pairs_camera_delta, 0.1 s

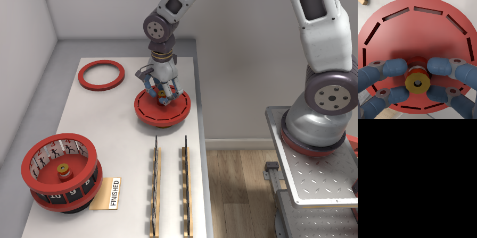R -52 -68 1022, -3 71 70, -69 -52 50, 21, tips 18 -18 131, 18 19 130, -18 18 130, -18 -18 130. Base. Camera 807, 0 -70 -72

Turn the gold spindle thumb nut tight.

position x=+0 y=+0 z=+0 rotation rx=-2.0 ry=-18.1 rz=-17.2 grip=-1 thumb thumb_x=+0 thumb_y=+0 thumb_z=+0 index index_x=+0 index_y=+0 index_z=+0 middle middle_x=+0 middle_y=+0 middle_z=+0 ring ring_x=+0 ring_y=+0 ring_z=+0 | base forward=+0 left=+0 turn_left=+0.0
